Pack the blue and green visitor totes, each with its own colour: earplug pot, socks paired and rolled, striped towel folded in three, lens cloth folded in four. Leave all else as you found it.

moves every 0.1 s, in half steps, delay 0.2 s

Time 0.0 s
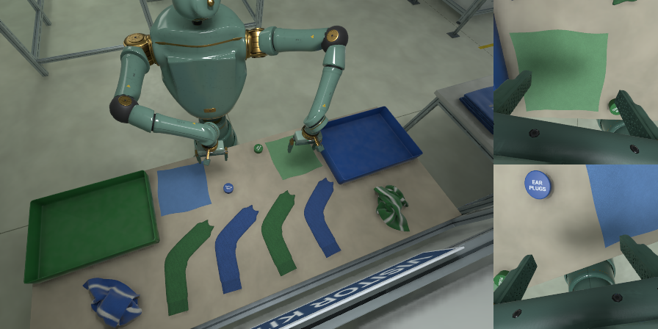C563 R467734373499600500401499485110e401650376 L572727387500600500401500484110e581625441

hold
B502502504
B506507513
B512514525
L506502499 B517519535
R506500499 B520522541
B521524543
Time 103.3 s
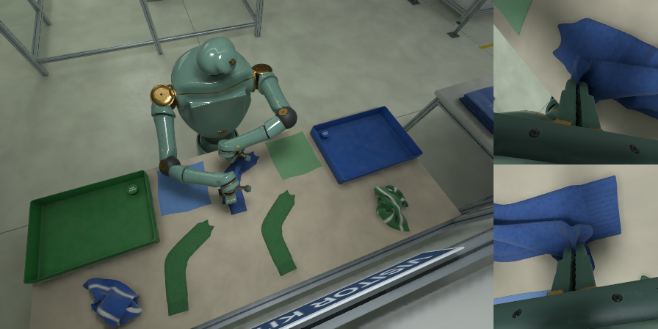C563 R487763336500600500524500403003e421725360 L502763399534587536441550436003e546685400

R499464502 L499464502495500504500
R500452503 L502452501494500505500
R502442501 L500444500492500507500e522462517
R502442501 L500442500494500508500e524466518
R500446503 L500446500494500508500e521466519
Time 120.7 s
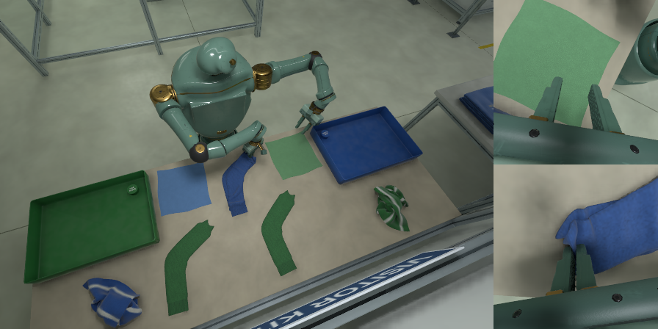C563 R513770401493599492430489429004e455710370 L576738423465590476443500582035e594697508

R492484491517500485500
R492488491517500485500
R490490490518500483500e447536484
R489490491519500482500e444540487
R489490491517500481500e446538491
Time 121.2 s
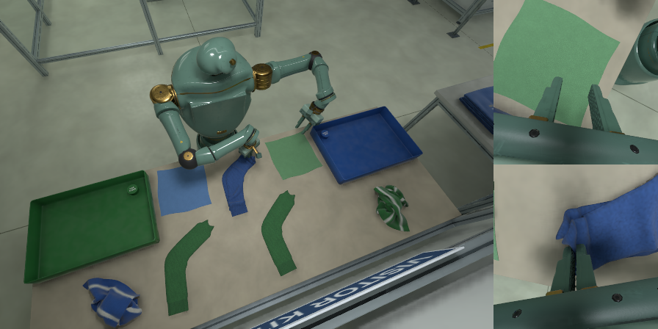C563 R511766399506600507430509429004e444714364 L576738423465590476443500582035e594697508

R490492490516500482500
R493492492513500487500
R494494495510500490500
hold
hold
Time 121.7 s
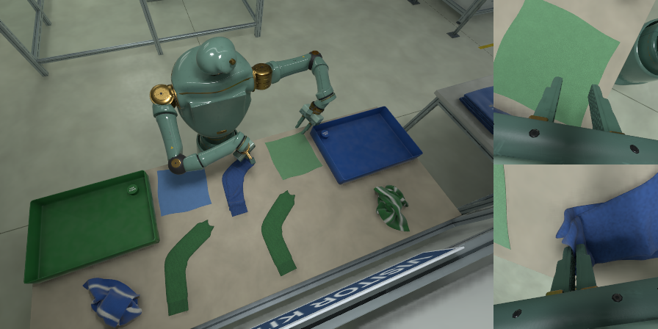C563 R509764397520596520433529431004e431723362 L576738423465590476443500582035e594697508

hold
hold
R495500496506500495490
R492500491510500490500
R487502487517500485500
R485502486519500482500
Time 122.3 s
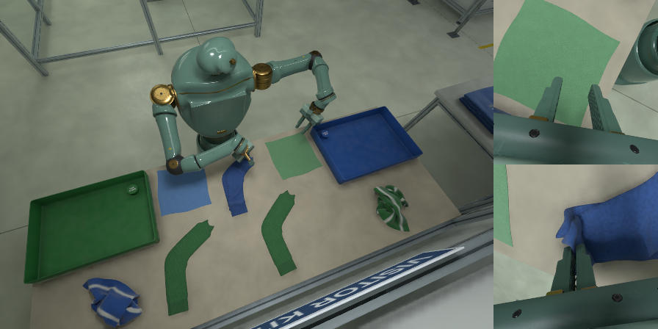C563 R508764396524594524434534433004e428725362 L576738423465590476443500582035e594697508

R482502484520500480500
R482502484520500480500
R484506485519500482500
R485510486516500482500
R487510487514500485500
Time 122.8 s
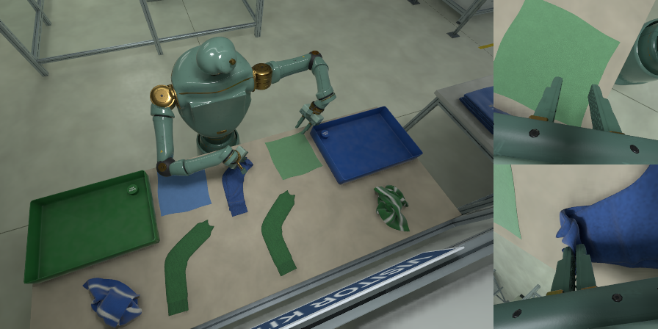C563 R504765392538584539442555440004e415734364 L576738423465590476443500582035e594697508

R487512487513500487500
R487512487511500489500
R489510489511500489514
R490506493509500492505
R495502496505500496497
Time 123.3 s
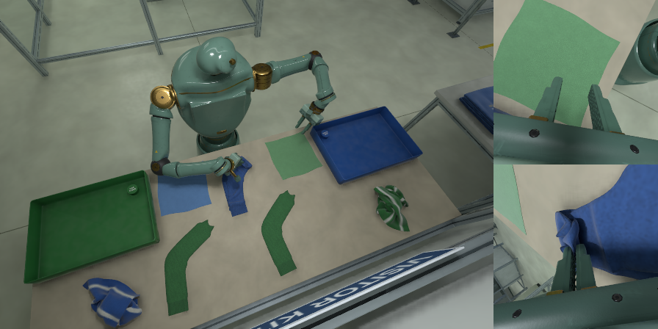C563 R501768388547574548449568447006e405741368 L576738423465590476443500582035e594697508

hold
hold
hold
hold
R499500502500500500504
R498500499
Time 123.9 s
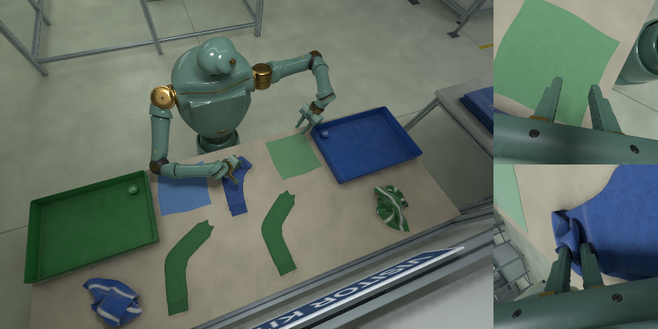C563 R500768387549571551451571449015e403743369 L576738423465590476443500582035e594697508

R494496495500500500497
R490490490
R487486487
R485484486498500499503
R487482487496500502500
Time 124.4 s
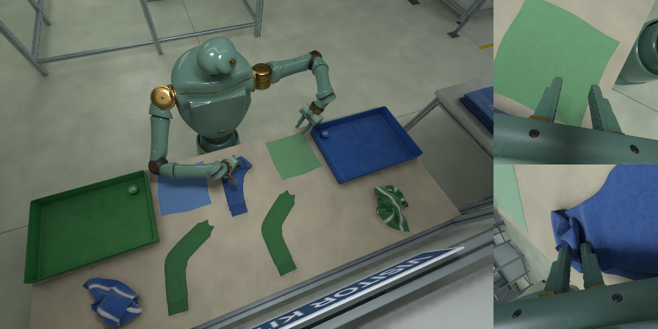C563 R499767386549571551451571449016e402742369 L576738423465590476443500582035e594697508

R490480490491500508506
R495476496486500515500
R499472502480500520507e528460474
R502470504477500523500
R503472502477500523503
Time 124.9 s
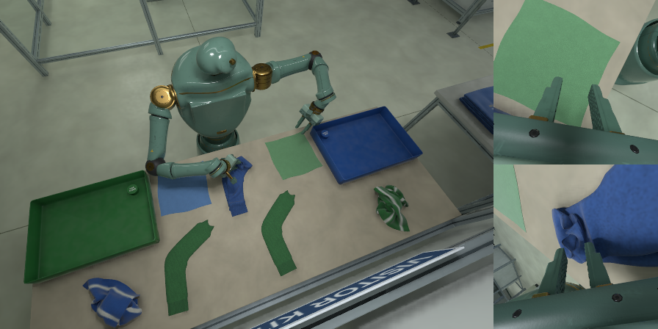C563 R496762384544577545446563444032e401736366 L576738423465590476443500582035e594697508

R502476504480500520500
R500480503483500515500
hold
R500494500
hold
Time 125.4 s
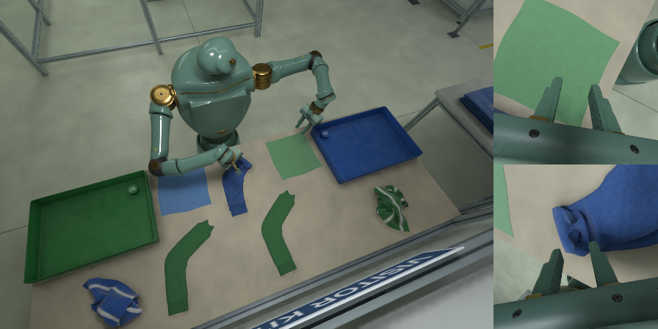C563 R497756384530590530437543435035e410724359 L576738423465590476443500582035e594697508

hold
R504502505496500505500
R507504508490500510504
R511508511483500515500
R516510515480500520497
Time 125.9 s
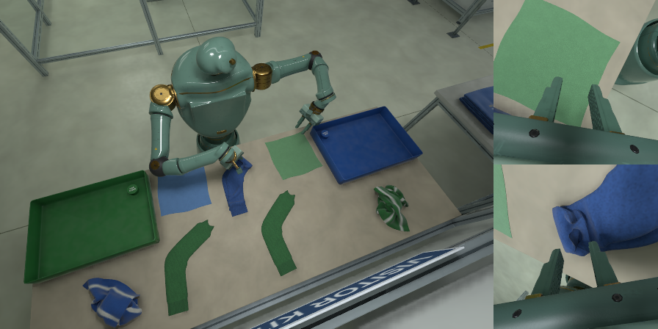C563 R497756385528592529436540434035e411723359 L576738423465590476443500582035e594697508

R518510516479500521500
R518508516477500523500
R517508518477500523500
R517508518476500522500
R518508516476500522500
